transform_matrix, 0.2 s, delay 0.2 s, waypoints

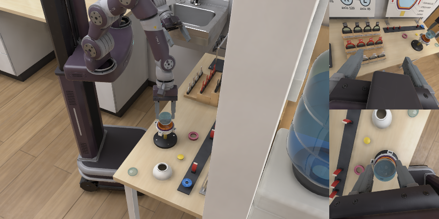R 355 -373 153, 3 -30 -95, -99 -11 1, 52. L 383 52 243, 53 -65 -54, -73 -68 11, 94. Base. Camera 455 -1317 1062, -8 73 -68, 99 10 -1
right matrix: 0.112 -0.993 0.027 0.355 -0.946 -0.115 -0.302 -0.373 0.303 0.009 -0.953 0.153; gripper: 0.052
left matrix: 0.434 -0.728 0.530 0.383 -0.336 -0.677 -0.655 0.052 0.836 0.106 -0.539 0.243; gripper: 0.094
base: 0.000 0.000 0.000

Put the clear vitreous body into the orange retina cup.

right matrix: 0.115 -0.993 0.032 0.355 -0.945 -0.119 -0.305 -0.372 0.307 0.004 -0.952 0.150; gripper: 0.048
left matrix: 0.434 -0.728 0.530 0.383 -0.336 -0.677 -0.655 0.052 0.836 0.107 -0.538 0.244
